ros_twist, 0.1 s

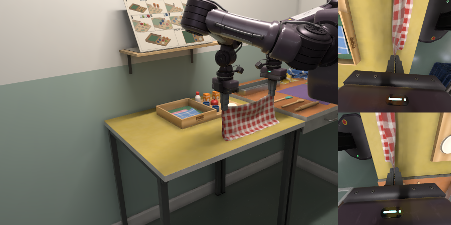R 442 -111 138, 1 -2 -100, 100 0 1, 2. L 441 179 137, 0 2 -100, -100 0 0, 2. Base. Camera -388 918 539, 81 -46 -35, -51 -86 -6

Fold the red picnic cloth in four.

right_twist: {linear: {x: 0.054, y: 0.000, z: -0.037}, angular: {x: 0.00, y: 0.07, z: 0.00}}
right_gripper: {position: 0.000}
left_twist: {linear: {x: 0.054, y: 0.002, z: -0.039}, angular: {x: -0.01, y: 0.08, z: 0.04}}
left_gripper: {position: 0.000}
cmd_vel: {linear: {x: 0.000, y: 0.000}, angular: {z: 0.00}}
